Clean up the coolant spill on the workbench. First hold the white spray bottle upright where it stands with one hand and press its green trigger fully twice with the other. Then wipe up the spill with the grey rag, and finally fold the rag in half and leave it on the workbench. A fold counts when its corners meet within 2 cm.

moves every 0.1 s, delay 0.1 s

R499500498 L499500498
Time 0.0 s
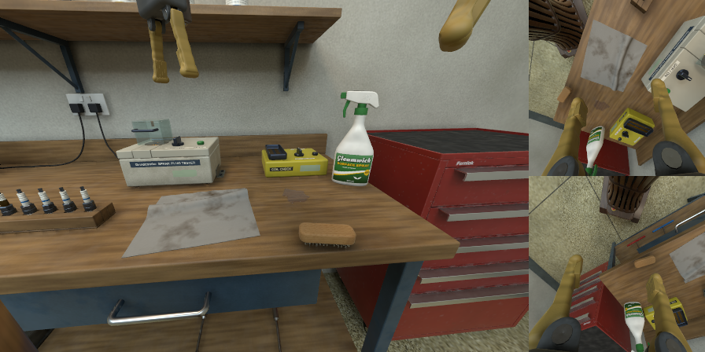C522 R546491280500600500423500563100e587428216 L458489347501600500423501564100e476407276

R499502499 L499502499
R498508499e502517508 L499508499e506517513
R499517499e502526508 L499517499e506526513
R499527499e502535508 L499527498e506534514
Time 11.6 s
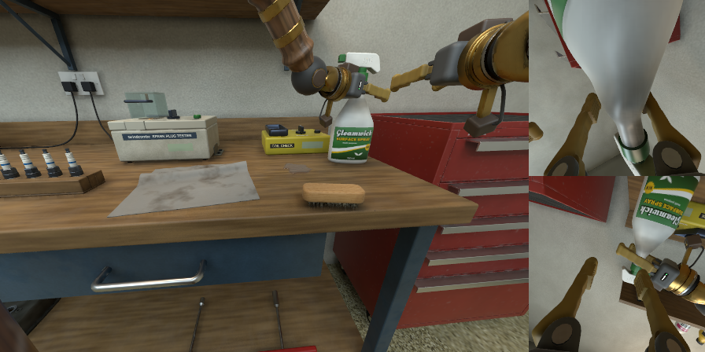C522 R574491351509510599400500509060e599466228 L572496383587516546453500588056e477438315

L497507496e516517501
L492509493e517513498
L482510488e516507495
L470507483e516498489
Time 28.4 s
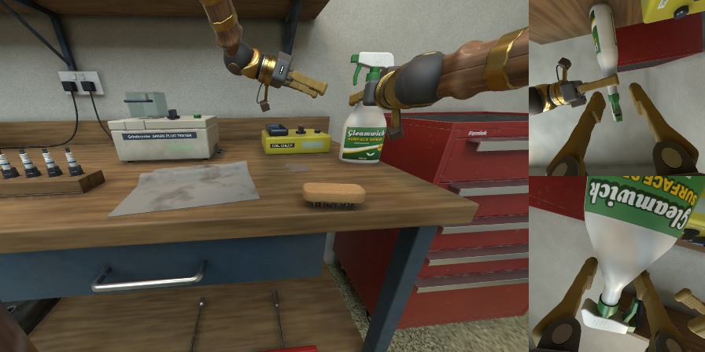C522 R568498379515510598401500515060e573482249 L535494382593535510485511598040e465429314

R489499449 L472517496492479509500
R486501446499499499500 L471517496492479509500
R476505449495497499500 L471516495492479509500
R466510454491495499500e519492485 L471516495492478508500
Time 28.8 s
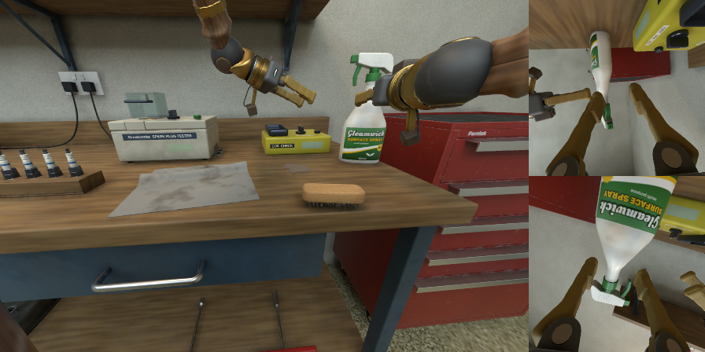C522 R565498366515510598401501515060e585483242 L528499381586544525465517592040e464424310

R453516462486493499500e506486496 L471517495492478508500
R444522467483491499500e495483503 L470518495492478509500
R438524471480490498500e488480510 L471517495491478509500e521499492
R435526472479489498500 L470517495491478509500e522501492
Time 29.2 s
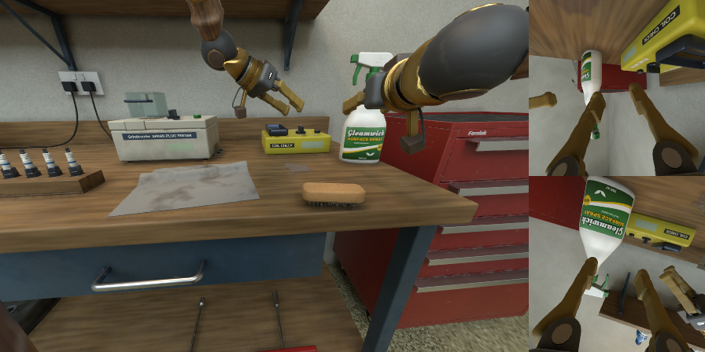C522 R552503354507524597400503507060e590478238 L519504380574554540443520579040e464419304

R434527472478489498500 L470517494492478508500
R435526472479489498500 L470517494492478508500
R435526471479489498500 L470517494492479509500
R435526471479489498500e471486517 L470517494491479509500
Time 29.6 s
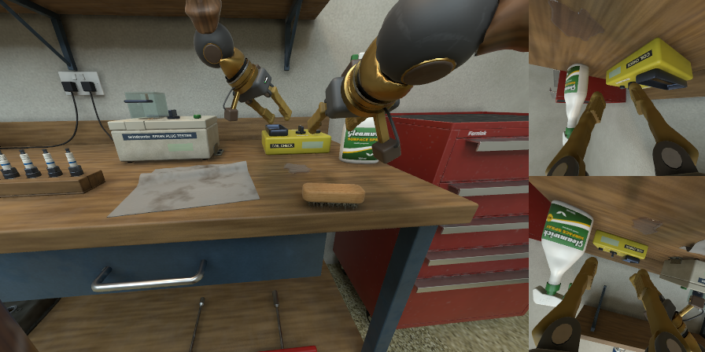C522 R531511345497545589400506494060e585470242 L510509379558564551424521561040e469416299

R435526471478489498500e467488518 L471517493491479509500
R436526471478489499500e466494518 L471517493492478508500
R436525471479489499500e464497518 L471518492492478508500
R436525470479489499500e463501517 L470519492492478509500
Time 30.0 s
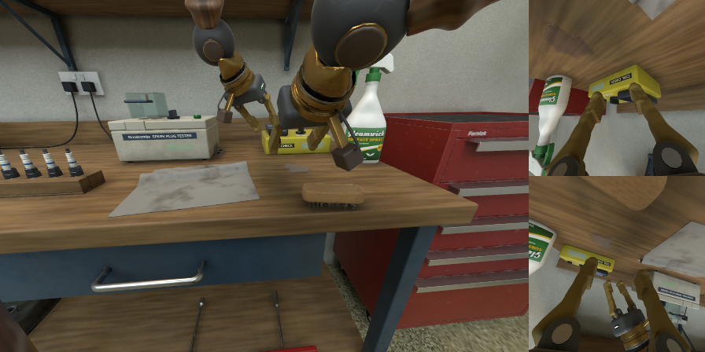C522 R512520337489564576402505481060e574464247 L501515378539573556410518539040e474416295

R442522473481491498500e465505515 L470519492491478509500
R450518476484492498500 L470519492491479509500
R465512483489494499500 L470518492491479508500
R479507489493496500500 L471517492492479508500
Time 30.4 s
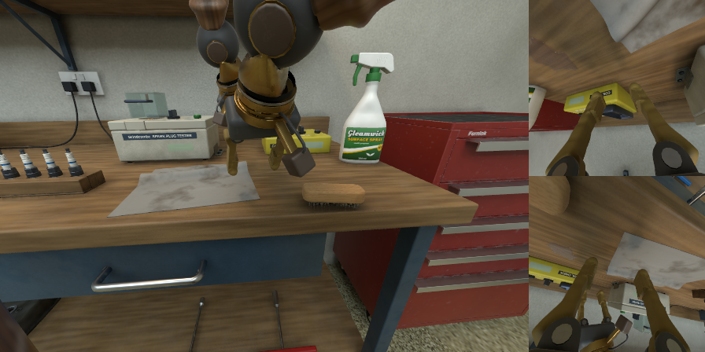C522 R493527328483579559405502470060e560463253 L490521376516582555401512512040e474416295

R490504494 L472517492492479508500
L473516492493480508500
L477514493494483507500
L482510494495487505500
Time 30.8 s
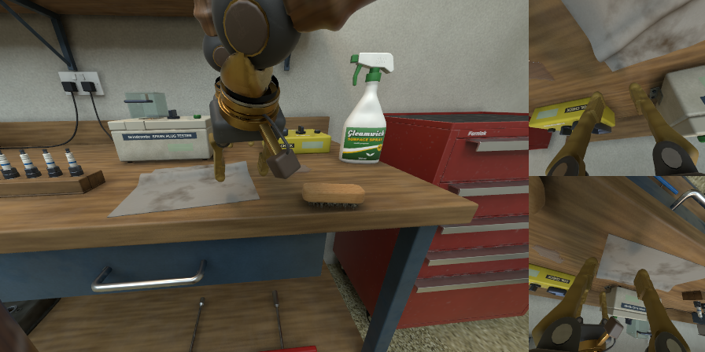C522 R490528327482580556405501468060e559464253 L483525374500587550400504492040e470416298

L489506495497492503500
L494503496498496502500
hold
hold
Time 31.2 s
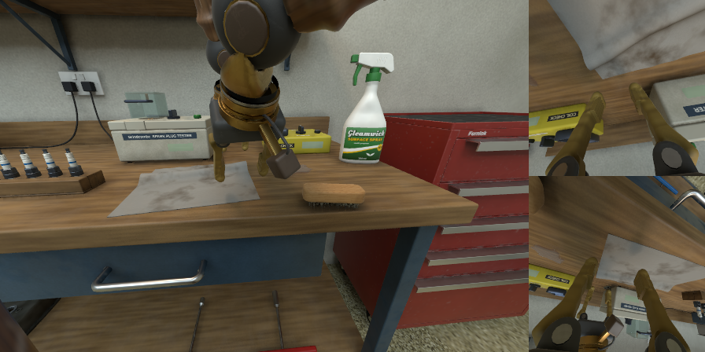C522 R490528327482580556405501468060e559464253 L480527373492588546402500482040e468417301

hold
hold
hold
hold
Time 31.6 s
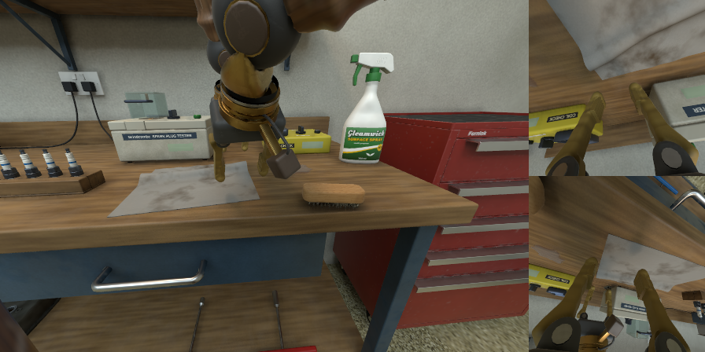C522 R490528327482580556405501468060e559464253 L479527373491588546402500482040e467417301

L498500498
L498500497
hold
hold
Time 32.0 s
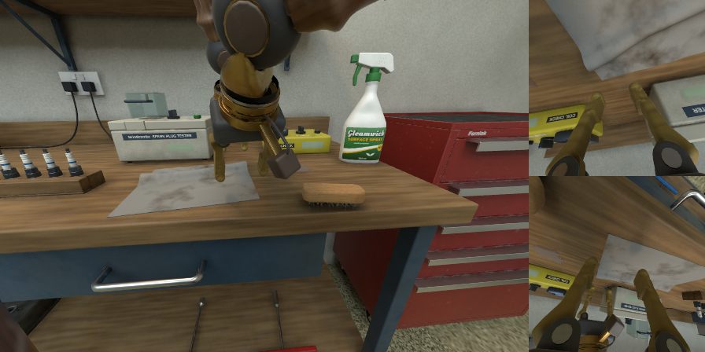C522 R490528327482580556405501468060e559464253 L479528373492588546402500482040e467417301

hold
R499504498500500500480 L499504499
R499509497 L499510500
R498516497499500500500 L500517501
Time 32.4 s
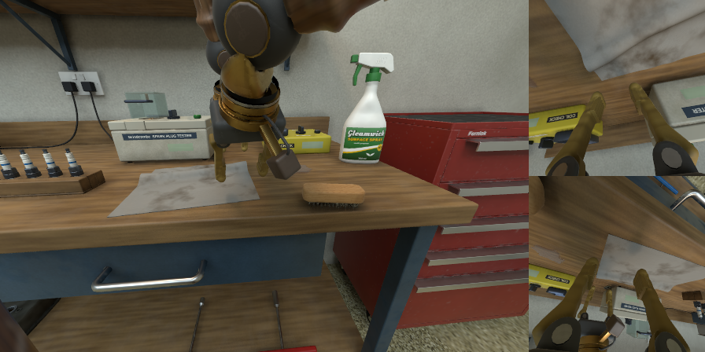C522 R490529327482580557405501468043e559465253 L479528373492588546402500482040e468418301

R498520497e502525503 L500522502
R498520498e504528502 L500523501501500500500
R498518498e504530502 L499520500
R499513498e504524501 L499516498
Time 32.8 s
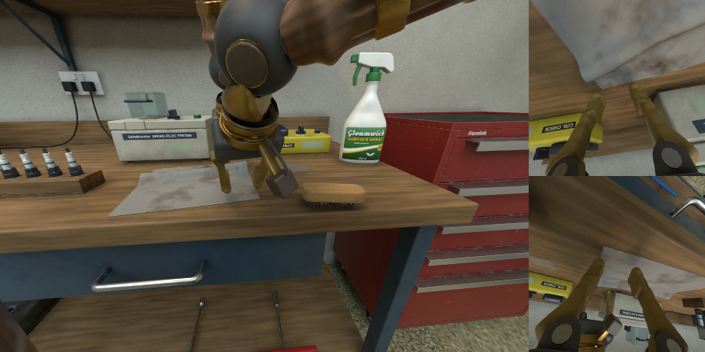C522 R490534327481581556405500468040e559468254 L479534374491588546402500482040e473421303

R499510498 L499511498
L499507497
hold
hold
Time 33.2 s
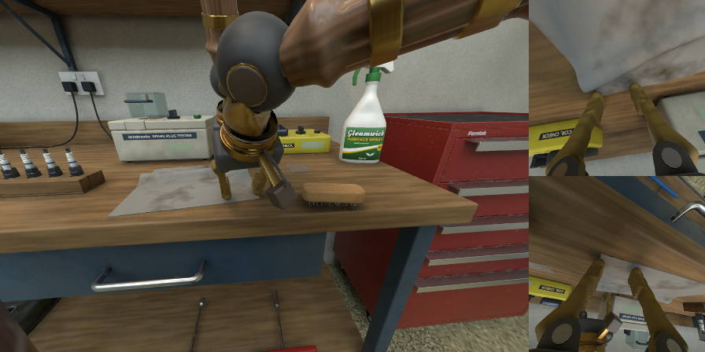C522 R490537327481581556405500468040e559473254 L479537374491588547402500482040e479425303

L499503498
hold
hold
R499503498499500500490 L498504498500500500490
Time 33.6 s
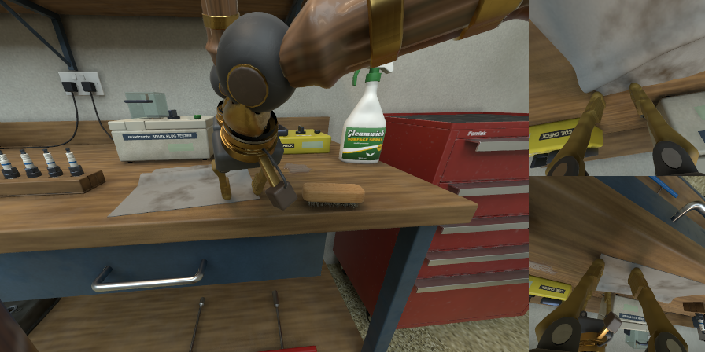C522 R490537327481581556405500468040e559473254 L479537374491588547402500482040e479425303

R498503498499500500490 L497504497500500500490
R497504498499500500490 L497505497500500500490
R497504499500500500490 L496505497499500500490
R496504499500500500490 L496505498499500500490
